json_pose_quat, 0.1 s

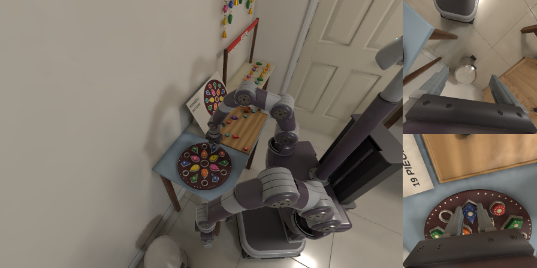R 402 -327 46, 0 0 -100, -85 53 0, 33. L 467 195 134, 0 0 -100, 0 100 0, 94. Base. Camera 455 405 1030, 2 -65 -76, -100 2 -5
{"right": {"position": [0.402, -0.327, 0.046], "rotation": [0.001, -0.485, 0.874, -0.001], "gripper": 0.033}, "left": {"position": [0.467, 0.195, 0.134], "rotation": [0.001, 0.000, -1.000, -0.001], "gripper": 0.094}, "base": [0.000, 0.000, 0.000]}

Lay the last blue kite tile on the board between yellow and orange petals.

{"right": {"position": [0.401, -0.327, 0.039], "gripper": 0.000}, "left": {"position": [0.466, 0.195, 0.134], "rotation": [0.001, 0.000, -1.000, 0.000]}}
